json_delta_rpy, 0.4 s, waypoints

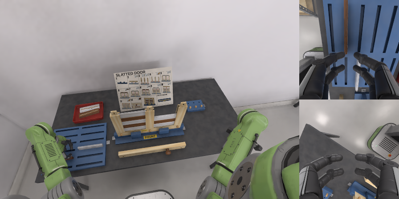R 300 -462 919, -5 -11 -99, -58 82 -6, 25, tips 18 -20 131, 18 20 131, -18 20 130, -18 -20 131. L 437 416 820, 0 -1 -100, 100 0 0, 19, tips 18 18 146, 18 -18 146, -18 -18 147, -18 18 146. Base. Head -9 52. Camera 107 -11 1636, 61 -9 -78, -15 -99 0

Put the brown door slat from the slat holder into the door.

{"right": {"position": {"x": -0.2, "y": -0.1, "z": 0.1}, "grip": 0.19, "thumb": {"thumb_x": 0.0, "thumb_y": -0.2, "thumb_z": -0.5}, "index": {"index_x": 0.0, "index_y": -0.1, "index_z": 0.1}, "middle": {"middle_x": 0.0, "middle_y": -0.6, "middle_z": 0.0}, "ring": {"ring_x": 0.0, "ring_y": -0.2, "ring_z": 0.1}}, "left": {"position": {"x": -10.4, "y": 45.7, "z": -45.1}, "rotation": {"roll": 0.5, "pitch": 0.0, "yaw": 0.0}, "grip": 0.16, "thumb": {"thumb_x": 0.0, "thumb_y": -0.2, "thumb_z": -0.4}, "index": {"index_x": 0.0, "index_y": 0.0, "index_z": -0.3}, "middle": {"middle_x": 0.0, "middle_y": -0.5, "middle_z": -0.4}, "ring": {"ring_x": 0.0, "ring_y": -0.6, "ring_z": -0.3}}, "base": {"forward": -0.1, "left": -0.1, "turn_left": 0.0}}
